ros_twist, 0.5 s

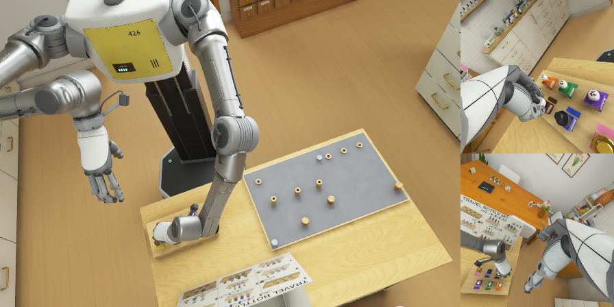R 562 10 548, 0 0 -100, 100 0 0, 104, tips 9 -10 133, 25 112 135, 7 113 135, -11 113 131. L 588 17 89, 1 -1 -100, 26 97 0, 16, tips 16 -32 134, 26 -64 136, 6 -65 135, -11 -47 60. Base. Camera 951 365 1253, -51 -9 -86, 5 99 -13

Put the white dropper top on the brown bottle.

right_twist: {linear: {x: 0.001, y: -0.003, z: 0.000}, angular: {x: 0.00, y: 0.00, z: 0.00}}
right_gripper: {position: 0.104}
right_thumb: {thumb_x: 0.000, thumb_y: 0.000, thumb_z: 0.000}
right_index: {index_x: 0.000, index_y: 0.000, index_z: 0.000}
right_middle: {middle_x: 0.000, middle_y: 0.000, middle_z: 0.000}
right_ring: {ring_x: 0.000, ring_y: 0.000, ring_z: 0.000}
left_twist: {linear: {x: 0.000, y: -0.003, z: 0.001}, angular: {x: 0.02, y: 0.00, z: -0.03}}
left_gripper: {position: 0.020}
left_thumb: {thumb_x: 0.004, thumb_y: 0.036, thumb_z: 0.011}
left_index: {index_x: 0.005, index_y: -0.021, index_z: 0.006}
left_middle: {middle_x: 0.000, middle_y: -0.014, middle_z: 0.005}
left_ring: {ring_x: 0.000, ring_y: 0.000, ring_z: 0.000}
cmd_vel: {linear: {x: 0.000, y: 0.000}, angular: {z: 0.000}}
